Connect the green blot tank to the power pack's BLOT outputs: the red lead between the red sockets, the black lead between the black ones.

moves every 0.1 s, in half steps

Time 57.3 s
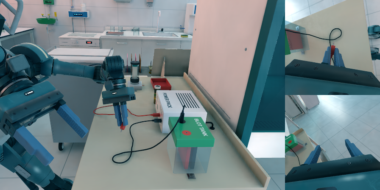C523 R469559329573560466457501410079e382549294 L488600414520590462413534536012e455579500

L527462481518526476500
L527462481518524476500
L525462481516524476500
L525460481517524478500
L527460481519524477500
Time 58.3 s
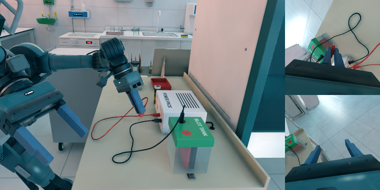C523 R469559329573560466457501410079e382549294 L504581404546586478460542582012e459559483

L546480480517524478500
L546480480516524476500
L546480480518524476500
L545480478518526476500
L543482478516526476500
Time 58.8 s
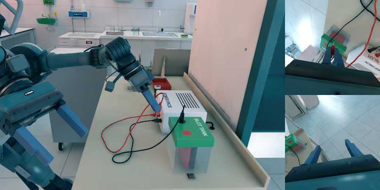C523 R469559329573560466457501410079e382549294 L517576398559578480489532594012e458553476

L544480480516524476500
L546480480518524476500
L545482478518526476500
L541490479517524478500
L540500482515522479500
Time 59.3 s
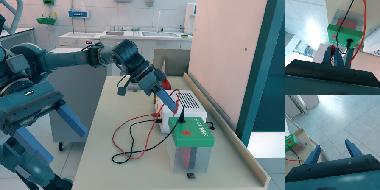C523 R469559329573560466457501410079e382549294 L529571392570568477517515597012e457551470

L537516485514518481500
L532528487511516485500
L524528490510512487500
L517522493507510491500
L509512496
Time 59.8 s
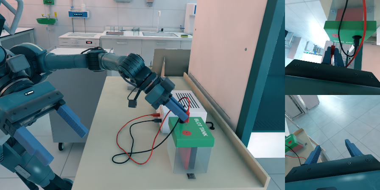C523 R469559329573560466457501410079e382549294 L536577389575560474532501595012e457554467

L504506500501502497500
hold
hold
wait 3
L500502500
L502506499
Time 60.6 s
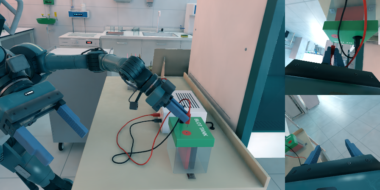C523 R469559329573560466457501410079e382549294 L537578389576560474533500594012e457555467

L502516499501500502500
L503522501
L502520499
L500516500
L500514500
